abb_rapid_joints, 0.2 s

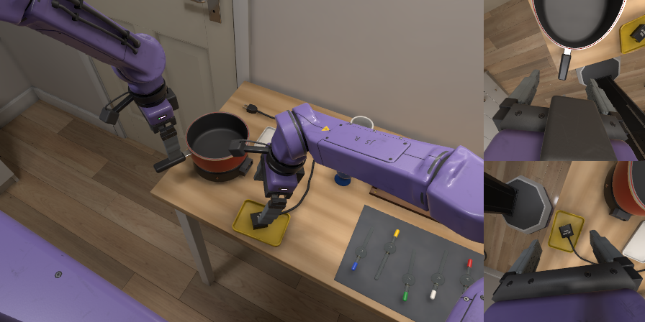R joints 105 19 64 96 97 69 -77, 446 20 121, -14 22 -96, 84 55 1, 94. L joints 155 3 -2 118 8 -42 -19, 446 268 174, 1 0 -100, -48 -88 0, 94. Torso joints 728. Camera 108 -144 741, 51 32 -80, 50 -87 -3
T_ROB_R: MoveAbsJ [104.5,18.7,64.0,95.6,97.2,69.1,-77.3], vmax, fine, tool0;
T_ROB_R: g_MoveTo 94.0;
T_ROB_L: MoveAbsJ [154.8,3.0,-2.3,117.8,8.2,-42.4,-18.8], vmax, fine, tool0;
T_ROB_L: g_MoveTo 93.7;
Set_torso [727.7];

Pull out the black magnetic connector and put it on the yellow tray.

T_ROB_R: MoveAbsJ [106.3,19.2,65.0,95.9,98.3,71.4,-78.3], vmax, fine, tool0;
T_ROB_L: MoveAbsJ [156.9,2.2,-2.5,117.4,10.2,-45.7,-18.7], vmax, fine, tool0;
